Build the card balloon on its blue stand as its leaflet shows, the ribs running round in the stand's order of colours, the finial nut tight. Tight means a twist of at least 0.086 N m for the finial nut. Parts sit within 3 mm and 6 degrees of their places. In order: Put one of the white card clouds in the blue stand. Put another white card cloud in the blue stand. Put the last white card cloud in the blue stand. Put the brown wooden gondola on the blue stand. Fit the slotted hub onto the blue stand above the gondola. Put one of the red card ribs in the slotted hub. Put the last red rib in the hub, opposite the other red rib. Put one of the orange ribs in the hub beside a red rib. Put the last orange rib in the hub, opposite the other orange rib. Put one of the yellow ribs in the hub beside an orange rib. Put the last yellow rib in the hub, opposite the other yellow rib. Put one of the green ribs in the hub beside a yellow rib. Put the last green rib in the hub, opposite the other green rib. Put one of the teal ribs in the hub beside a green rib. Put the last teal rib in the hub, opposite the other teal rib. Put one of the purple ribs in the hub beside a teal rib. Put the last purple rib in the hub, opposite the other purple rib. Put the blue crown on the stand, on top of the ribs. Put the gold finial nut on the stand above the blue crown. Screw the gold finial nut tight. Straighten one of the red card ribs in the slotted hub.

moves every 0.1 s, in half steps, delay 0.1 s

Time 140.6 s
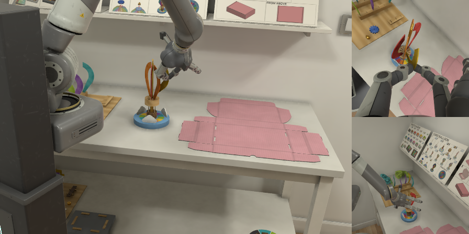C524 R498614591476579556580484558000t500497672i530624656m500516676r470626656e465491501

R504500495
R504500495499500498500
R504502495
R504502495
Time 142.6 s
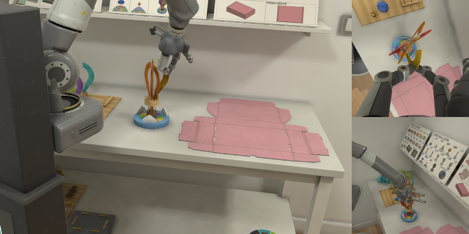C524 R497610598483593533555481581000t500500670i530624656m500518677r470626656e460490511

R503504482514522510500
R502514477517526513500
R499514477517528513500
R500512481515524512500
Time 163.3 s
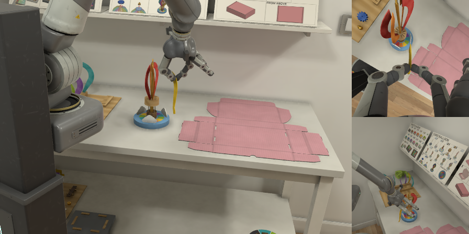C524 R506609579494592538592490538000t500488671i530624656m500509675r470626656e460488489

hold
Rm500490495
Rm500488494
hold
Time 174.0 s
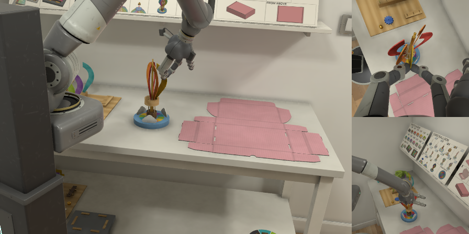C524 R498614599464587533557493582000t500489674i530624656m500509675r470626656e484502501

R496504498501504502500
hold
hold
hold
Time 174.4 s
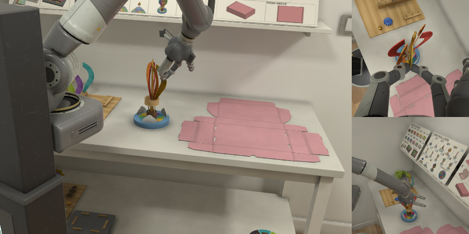C524 R497615598464587534559493581000t500489674i530624656m500509675r470626656e484503500

Rt500495502m500505504r500499501
Rt500494502m500506504
Rt500494502m500507504
Rt500497501m500503501r500499501
Rt500499500m500499500
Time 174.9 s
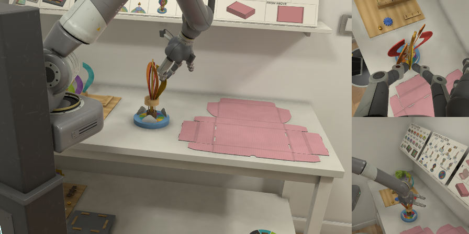C524 R497615598464587534559493581008t500483676i530624656m500515679r470625656e484503500

Rt500501500m500498499
hold
R508496495t500498500m500502500
R524488485t500498500
R528476480m500502500
R519466486
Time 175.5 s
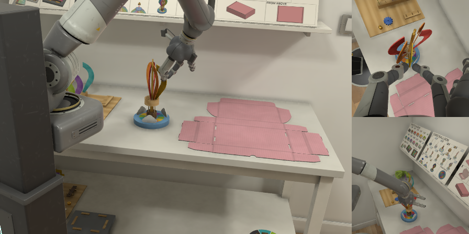C524 R500613597464587534559492581009t500482676i530624656m500515678r470625657e484502499

R497456502500498496500
R471444521500496493500
R442438536499494491500
R423434546500494488500
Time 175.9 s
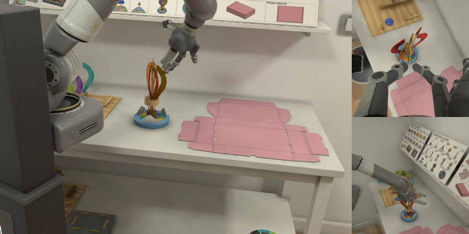C524 R499604597466588534558490581011t500482676i530624656m500516678r470625657e478498498

R409446555501492487500
R401470557500492488500e449478525
R399494561500490488500e465488531
R397514562501490487500e474494538
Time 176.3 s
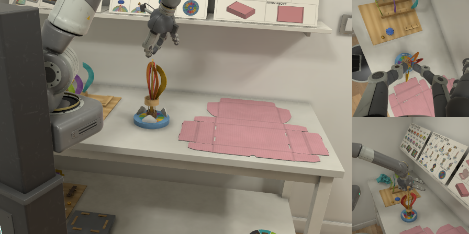C524 R483593607472590533553486584011t500482676i530624656m500516678r470625657e464491503

R393524563501492487500
R393530563503492489500
R395532562503492489500
R398532559503492489500
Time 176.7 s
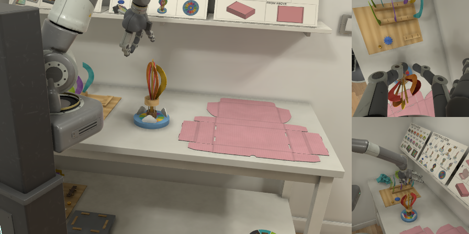C524 R457597622479593531544481588011t500482676i530624656m500516678r470625657e459490513

R397530558503490489500
R400532558503490489500e482520566
R402534559504492488500e480522569
R402534559504492488500
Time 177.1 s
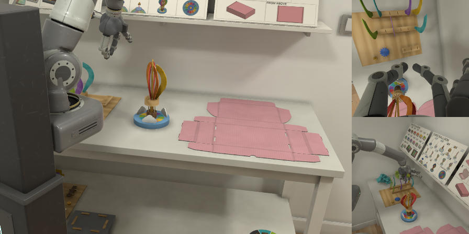C524 R434604635484594530536477590011t500482676i530624656m500516678r470625657e455494527

R399534561503492489500
R399536561504492488500
R399536561505490490500
R406538561504490491500
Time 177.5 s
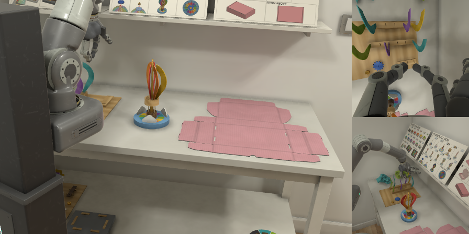C524 R412612648490595531528473592011t500482676i530624656m500516678r470625657e446500544

R422540563501492490500
R446544565499492491500
R471542559496494493500
R489538547495496496500
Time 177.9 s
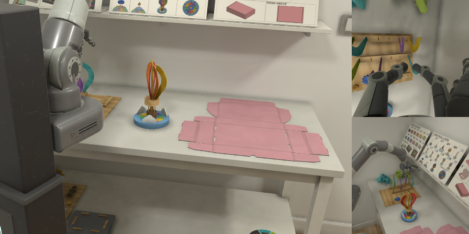C524 R394621662494595530520472594011t500482676i530624656m500516678r470625657e434511560

R495530534498498497500
R496522519
R495514508
R499508503
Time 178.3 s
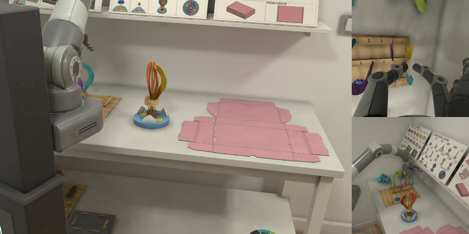C524 R392628670496596527517474595011t500482676i530624656m500516678r470625657e431521569

R503502501500500500500
R502500499
hold
hold
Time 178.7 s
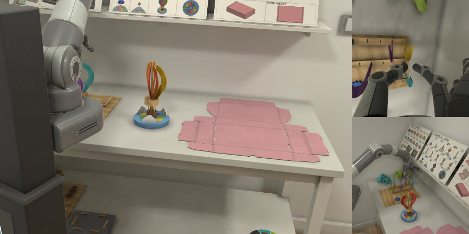C524 R392629670496596527517474595011t500482676i530624656m500516678r470625657e430521569

R494514499501500502500
R487526499e503514508
R487528499
R488520500
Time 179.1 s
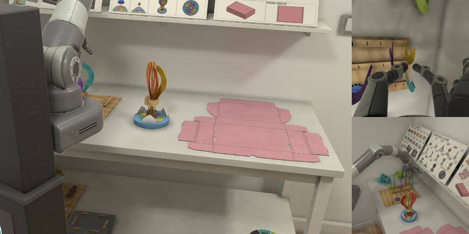C524 R390633670496596527517474595011t500482676i530624656m500516678r470625657e431523570

R491512501
R496510500
R497508499
Rt500499500
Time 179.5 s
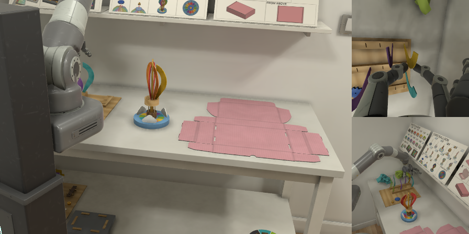C524 R389635670496596527517474595010t500482676i530624656m500516678r470625657e430525572

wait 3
Rt500498500
hold
Rt500507499m500487494r500502498
Rt500518494
Rm500488495
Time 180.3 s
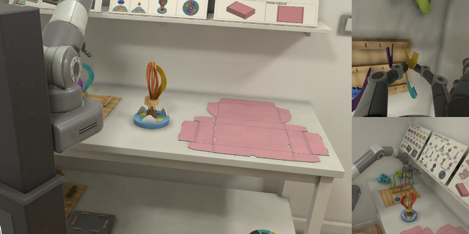C524 R389635670495596527517474595007t500483675i530624656m500513677r470625657e430525572

Rt500514495m500489495
Rm500487493
hold
Rm500487494
Rm500487494
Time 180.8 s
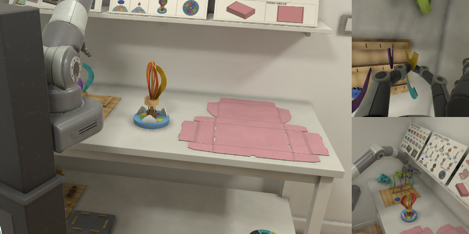C524 R388635670495596527517474595000t500491674i530624656m500511675r470627655e430525572

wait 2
R500486500
R500470500
R502460499
R504458495
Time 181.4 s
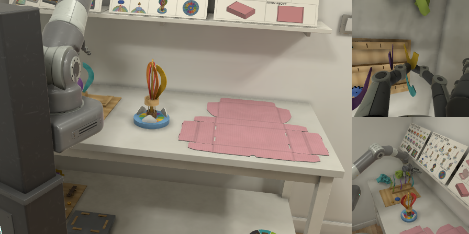C524 R388632670495596527517474595000t500491674i530624656m500511675r470627655e430523571

R511458484506498498500
R520460468513494494500
R536462456518488491500
R555470451518480491500
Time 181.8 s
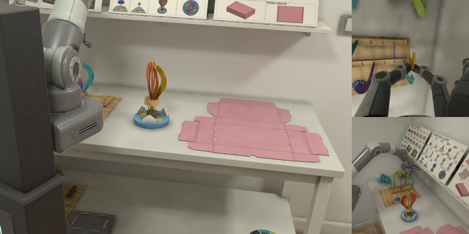C524 R391623667497595532515469594000t500491674i530624656m500511675r470627655e431515564

R575478458513468494500
R589484465508458497500e570468449
R581492470501456502500e573486461
R564496474495456503500e575504476
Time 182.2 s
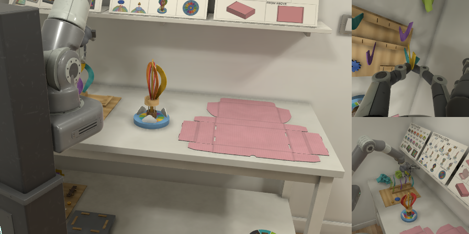C524 R406618658493591541491458590000t500491674i530624656m500511675r470627655e441503550

R555498475493454504500e585518484
R554498473492450505500e597532489
R559496470489446505500
R561496469487440506500
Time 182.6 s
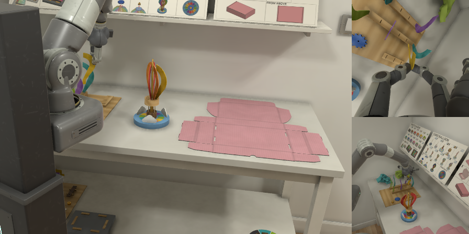C524 R419617651478592533460461583000t500491674i530624656m500511675r470627655e459506545

R562496468486436504500
R564498467487436501500
R563498465486436500500
R561496466485434498500
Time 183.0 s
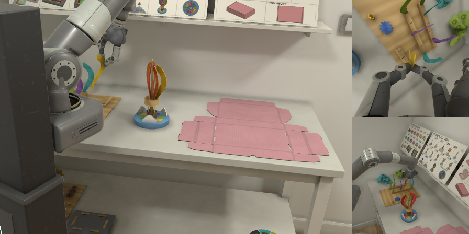C524 R432616643466593511427466559000t500491674i530624656m500511675r470627655e475516545

R561496466485434495500
R560496467486436492500
R558494468486436492500
R556492469487434491500
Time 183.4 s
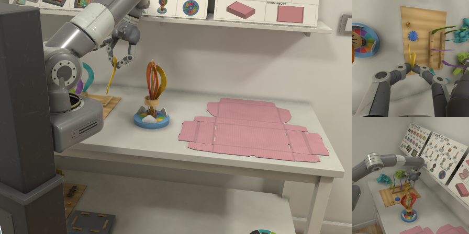C524 R446615635471595487406473519000t500491674i530624656m500511675r470627655e477522550

R556490469488434489500
R553486476488442489500
R546484487491450489500e483506518
R540486496492458491500e491510515
